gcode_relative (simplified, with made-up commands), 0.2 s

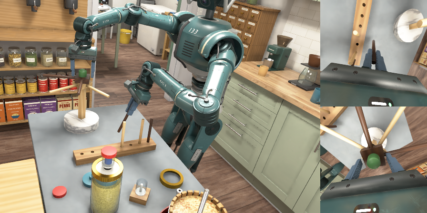R 580 13 1065, -1 0 -100, 98 -17 -1, 70. L 394 177 969, 31 -7 -95, 21 -97 13, 11. Base. Camera 637 1122 1518, -33 -82 -46, -94 29 16

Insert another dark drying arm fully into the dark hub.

T1 G91 G1 X0.3 Y0.8 Z3.1
T2 G91 G1 X1.8 Y-22.6 Z1.4 A-1.6 B-7.9 C0.6 S0.0
